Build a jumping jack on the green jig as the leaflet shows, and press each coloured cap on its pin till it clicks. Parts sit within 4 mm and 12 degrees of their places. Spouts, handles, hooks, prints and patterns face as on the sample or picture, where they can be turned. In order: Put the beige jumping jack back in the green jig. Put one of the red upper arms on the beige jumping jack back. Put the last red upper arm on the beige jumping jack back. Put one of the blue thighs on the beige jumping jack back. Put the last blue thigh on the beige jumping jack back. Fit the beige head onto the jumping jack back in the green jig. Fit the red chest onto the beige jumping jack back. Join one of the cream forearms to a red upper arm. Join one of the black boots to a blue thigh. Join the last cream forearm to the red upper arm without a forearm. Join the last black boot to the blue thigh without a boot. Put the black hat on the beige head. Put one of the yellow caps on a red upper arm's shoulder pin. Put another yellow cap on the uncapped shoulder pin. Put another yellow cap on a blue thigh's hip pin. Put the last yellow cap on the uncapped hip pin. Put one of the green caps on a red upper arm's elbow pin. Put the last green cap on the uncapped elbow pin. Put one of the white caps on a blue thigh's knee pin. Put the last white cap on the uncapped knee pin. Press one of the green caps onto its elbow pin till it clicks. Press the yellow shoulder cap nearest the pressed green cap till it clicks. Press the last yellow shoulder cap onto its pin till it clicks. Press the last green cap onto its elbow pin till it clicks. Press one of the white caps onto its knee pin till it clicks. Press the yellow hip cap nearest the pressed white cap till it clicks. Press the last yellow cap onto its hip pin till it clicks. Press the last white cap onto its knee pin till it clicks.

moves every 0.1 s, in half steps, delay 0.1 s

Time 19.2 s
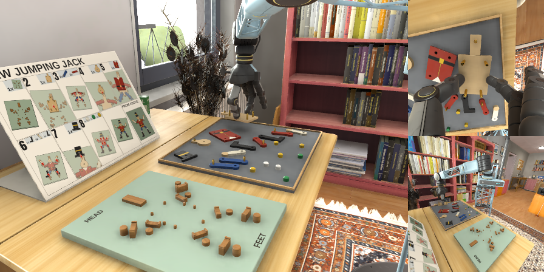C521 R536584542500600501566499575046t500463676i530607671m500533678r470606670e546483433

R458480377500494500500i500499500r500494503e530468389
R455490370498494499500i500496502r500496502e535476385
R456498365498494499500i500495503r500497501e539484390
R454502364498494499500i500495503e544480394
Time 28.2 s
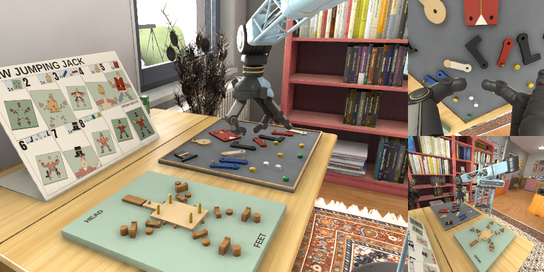C521 R537586489501600500591499542028t500470658i530625657m500521660r470623658e565480382

R540516568502514501500t500505500
R536520563502514501500t500501499m500498499r500501499
R529524553501512498500t500502499i500496503m500494498r500499500
R523528543501510498500t500502500i500499500m500501500r500502498e482514536
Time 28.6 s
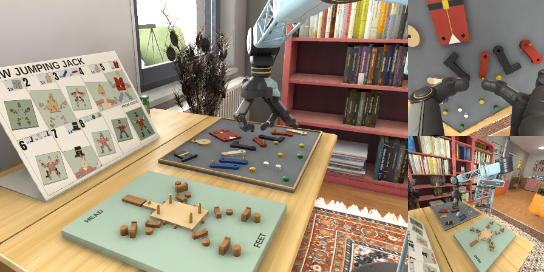C521 R545590502500600500595500532022t500475658i530625657m500520660r470623659e559482393

R513530526t500502500i500499500m500499500r500502498e489516522
R506526512i500503498m500503501r500503497e495510511
R500516503t500501500i500502499r500505496e500500500
R500508500500500500500e501494498
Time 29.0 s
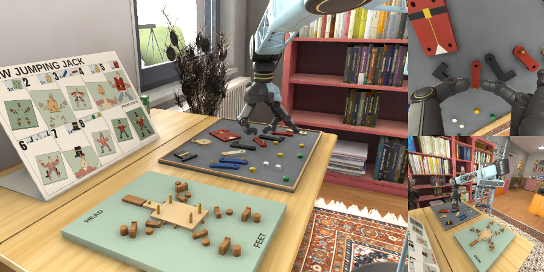C521 R547595507501600500596499529020t500476658i530625657m500519660r470620661e555486399

hold
hold
R500516500
R500528500
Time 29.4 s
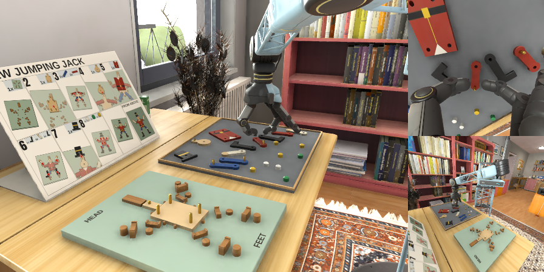C521 R547595507501600500596499529021t500477658i530625657m500520660r470623658e555487399

R500532500
R500526500e500510500
R500516500
hold
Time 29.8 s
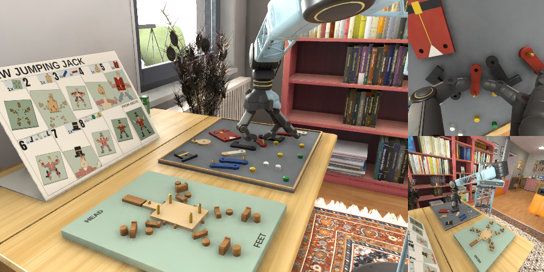C521 R547601507501600500596499529021t500477658i530625657m500521660r470623658e555490400

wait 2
Rt500502500m500499500r500501499
Rt500505500m500495500
hold
Rt500504500m500495500r500502498
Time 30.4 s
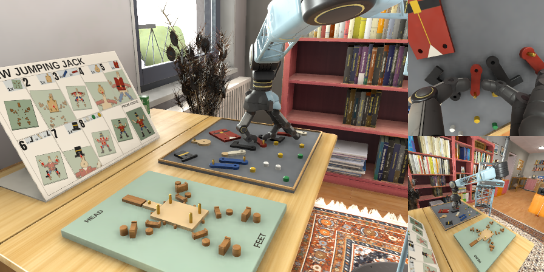C521 R547601507501600500596499529018t500478658i530625657m500519660r470623659e555491399

Rt500503500m500495500
Rt500499499i500499501m500499499r500502498
R500502500t500499499i500497503r500501499
R500492500r500500499
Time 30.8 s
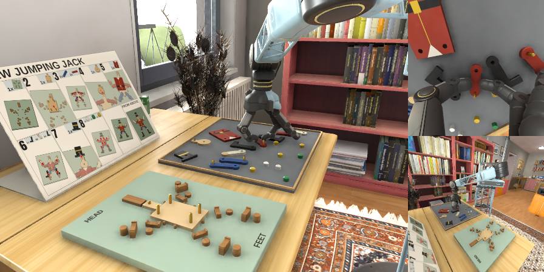C521 R547601507501600500596499529013t500480658i530624657m500516660r470622660e555491399

R500478500t500501500m500498500r500499500
R496454495500496500500i500498501m500498500e508460489
R490438483500490500500e516450474
R469440451500470500500i500499501e530450448
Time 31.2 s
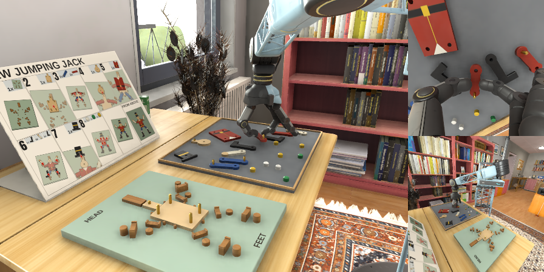C521 R547594506500600500595500531013t500480658i530621661m500516660r470616665e555487399

R448456418500450500500i500497502e543458425
R431470394500434500500e552466417
R425480388500428500500i500498502e555472416
R425486385500426500500e555476423
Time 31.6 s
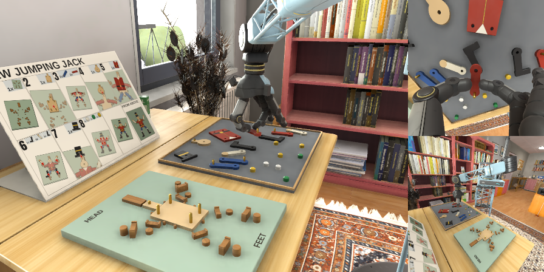C521 R536585490500600501578499563013t500480658i530617663m500516660r470615665e563480385

R421490380500424500500e552476434
R422494378498424499500i500501499e548478443
R423496381498426499500e544486448
R423498381499426502500e541486456
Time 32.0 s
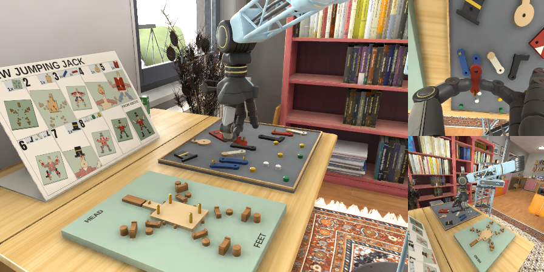C521 R520583466501600501534499594012t500480658i530618663m500516660r470615665e573478371

R421498380499424502500e537488462
R423500381499424502500e532488469
R423502384499426502500e525492476
R425504385497428500500e517498483
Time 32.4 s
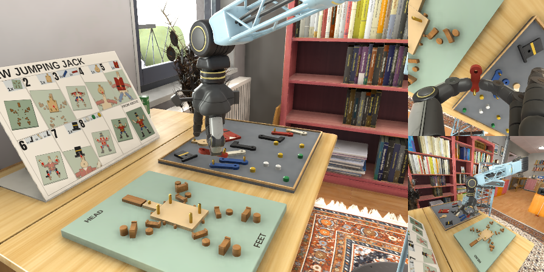C521 R503582441500600501481499598012t500480658i530617664m500516660r470615665e580478363

R428508390498430499500e510502490
R433514398500436500500e503506495
R441520411499444502500e502508497
R459530437498462503500
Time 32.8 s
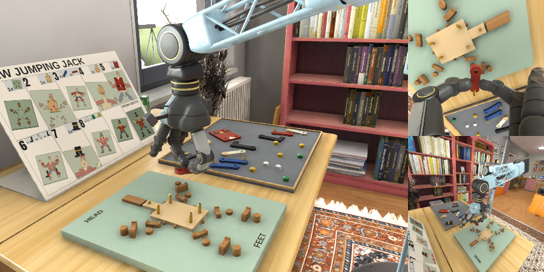C521 R489584419501600501438500578012t500480658i530617664m500516660r470615665e582480361

R477536467499478502500
R491528489499492502500
hold
hold
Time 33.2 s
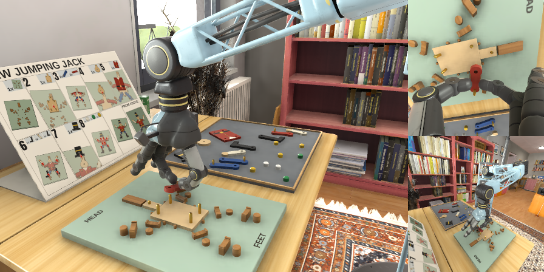C521 R484589413501600501427500568012t500480658i530617664m500516660r470615665e581484361

hold
R497504498517500483500e492528504
R495506497536500467500
R495512497534500470500
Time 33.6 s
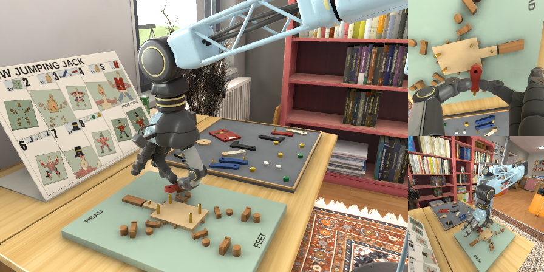C521 R484589412507599508427500568012t500480658i530617664m500516660r470615665e581486361

R497514500
R500508503502500497500
hold
hold
